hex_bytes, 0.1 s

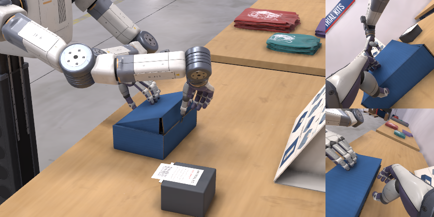R 72 653 1471, -26 96 12, 41 0 91, 42, tips 15 18 124, 22 76 125, 4 75 125, -12 76 122, -28 78 109. L -62 681 1560, 51 82 -24, -64 56 53, 70, tips 15 -5 124, 21 -90 126, 4 -90 125, -13 -90 122, -27 -92 108. Base. Camera 1571, 0 41 91, 100 0 0

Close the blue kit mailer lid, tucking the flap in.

82D6FD7757F37F381790A8008008008008008008008008008008008008008008007FC7FB8147C48117FF423800800800800800800800800800800800800800800800800800800
